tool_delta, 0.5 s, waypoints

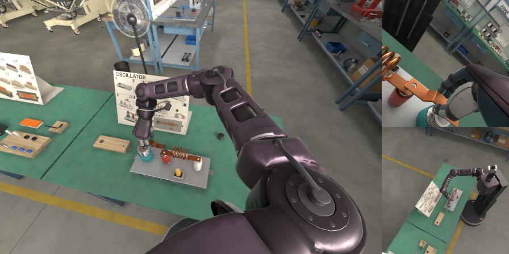R -169 502 312, 0 100 -2, -24 -2 -97, 18, tips 13 22 105, 21 52 106, 5 53 106, -8 36 48, -18 35 43. Base. Head -32 52. Camera 1515, 0 79 61, 100 0 0

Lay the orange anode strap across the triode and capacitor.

R506506505499500497485t502510497i499494499m500496498r500500500l500500500 B500500500
